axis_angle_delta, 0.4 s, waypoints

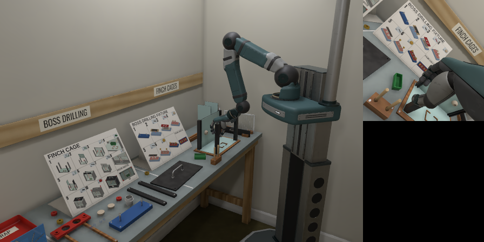R 318 -265 174, 11 -15 -98, 68 -71 18, 34, tips 15 22 124, 21 71 125, 4 71 125. Base. Camera 889 1299 798, -21 -93 -31, -97 23 -2

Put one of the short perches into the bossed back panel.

position: 0.2 1.4 -3.5; rotation: -0.07 -0.93 0.37 1.9; gripper: 3.4; thumb: 0.0 0.0 0.0; middle: 0.0 0.0 0.0
base: 0.0 0.0 0.0
